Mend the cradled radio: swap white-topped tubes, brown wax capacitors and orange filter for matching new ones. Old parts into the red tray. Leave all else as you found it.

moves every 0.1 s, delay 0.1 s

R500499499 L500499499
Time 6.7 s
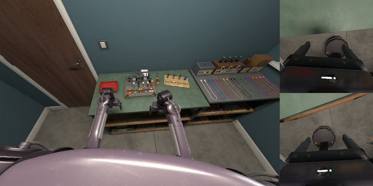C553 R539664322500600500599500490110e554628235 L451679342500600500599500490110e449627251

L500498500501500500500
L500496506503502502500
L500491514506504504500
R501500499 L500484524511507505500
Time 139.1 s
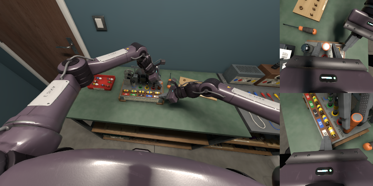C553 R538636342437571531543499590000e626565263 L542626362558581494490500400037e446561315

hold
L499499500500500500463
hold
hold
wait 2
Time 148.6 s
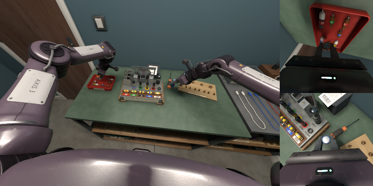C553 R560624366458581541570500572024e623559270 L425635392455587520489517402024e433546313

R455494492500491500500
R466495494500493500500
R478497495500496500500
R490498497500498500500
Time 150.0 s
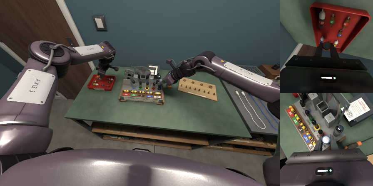C553 R539622362453581534558500582024e616559278 L425635392455587520489517402024e433546313

R501502498501500501500 L500504498
R502505498 L500511498
R502507498 L501518499
R501507499 L501522499
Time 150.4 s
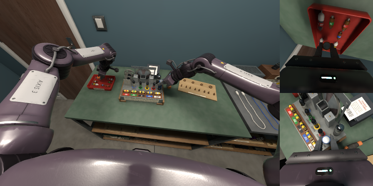C553 R539624362452581534558500582024e616560278 L425639392455587520489517402024e434548313

R500507499 L501520499
R500507499 L500514499500500500510
R500509498 L500506498500500500509e505514500
R500513499 Le502511500
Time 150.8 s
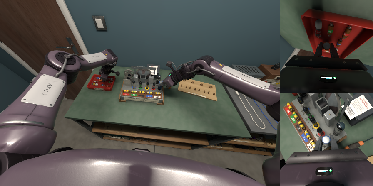C553 R539626363452580535558500582024e616561278 L425647392455587520489517402024e437554314

R500518499
R500521499
R500519499
R501518498 L500499501
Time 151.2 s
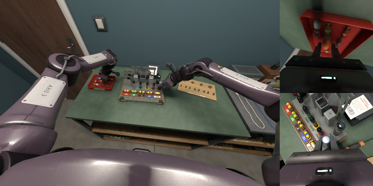C553 R539628364451580535558499582024e616563279 L425647393455587520489517402033e437557315

R501512498 L500492501
R501506498 L500482500
R501501498 L500468500
R500498498 L500460498
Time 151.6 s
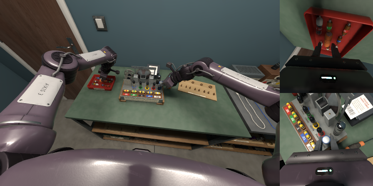C553 R539627363451580535558500582024e617562278 L425642393454587520489517402033e436554314

L500465497
R500497498 L499476497
L500488497
L500496498
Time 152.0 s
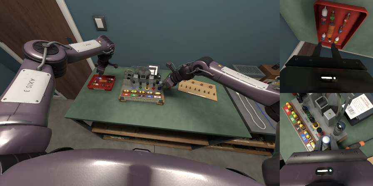C553 R539627362452580535558500582024e616562277 L425629392455587520489517402033e432545312

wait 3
R501497498
L500499497
hold
L500498497
hold
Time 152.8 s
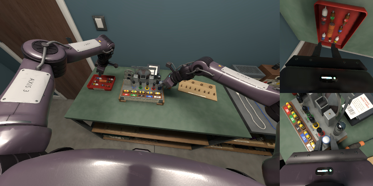C553 R539627362452581535558500582024e616562277 L425629392454587520489517402033e432545312

hold
hold
R500499498500500500500
hold
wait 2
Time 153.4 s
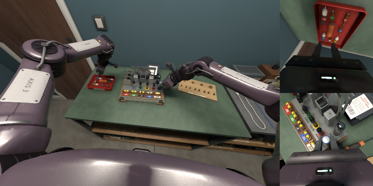C553 R539627362452580535558500582024e616562278 L425628392454587520489517402033e432545312

R500499499
hold
hold
hold
R500499499500500500511
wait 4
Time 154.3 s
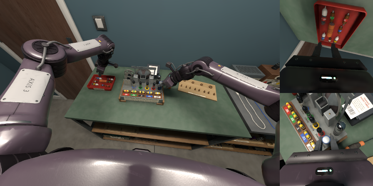C553 R539627363452581534558500582030e616562278 L425628392454587520489517402033e432545312

hold
R500498498 L501498496500499499500
R500490498 L503495492500499497500
R502480497 L506492486499499494500
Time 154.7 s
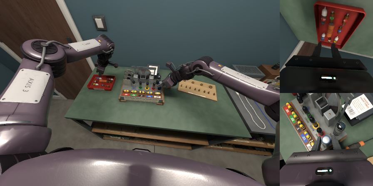C553 R539627362452581534558500582035e616562278 L426628391455587520490517402033e431545312

R506471494 L510487476498497489500
R512468491 L514481469497496485500e472483487
R524473484 L517477466497496483500e473476484
R537480478 L519477465497496482500e475473481
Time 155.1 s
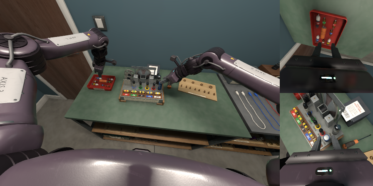C553 R543615360452580535558500582035e619558275 L431622381471595515497515401033e421539307

R543484476 L520477464496496482500e475480480
R543484475 L519477464495495482500e474489479
R542483475 L518478465496495482500e474492478
R542483475 L518478465496496482500e474496477
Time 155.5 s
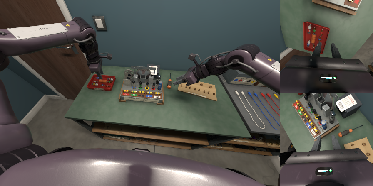C553 R562607350452580535558500581035e628554261 L439611366497600509508509401033e407529298

R540484476 L517477466496496483500e475501477
R536486478 L516479470496496484500
R527489484 L512484477497497488500
R517493490 L508490485498498492500e492501491
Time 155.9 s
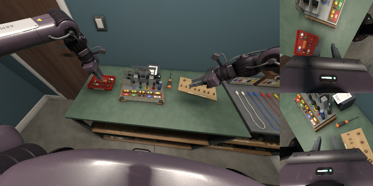C553 R579600340452580535558500581035e634552246 L447602353521598505515502401033e395529287

R508497495 L504495493
hold
hold
hold
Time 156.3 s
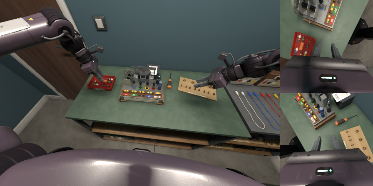C553 R583599338452580534558500582035e635552242 L449600350525597504516500401033e392530283

hold
hold
L499500500
hold
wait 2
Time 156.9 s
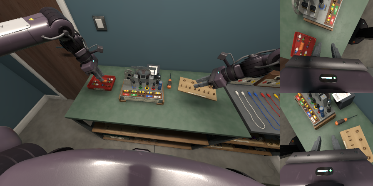C553 R582599338452580534558500582035e635552242 L448601351525597504516500401033e392530284

hold
hold
hold
hold
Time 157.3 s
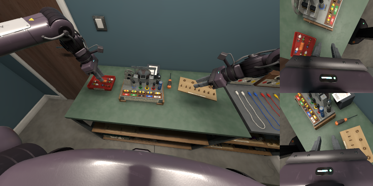C553 R582599338452580534558500582035e635552242 L448601350525597504516500401033e392530284

hold
hold
hold
hold
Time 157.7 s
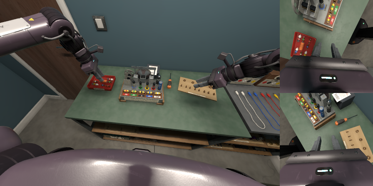C553 R582599338452581534558500582035e635552242 L448601350525597504516500401033e392530284

done
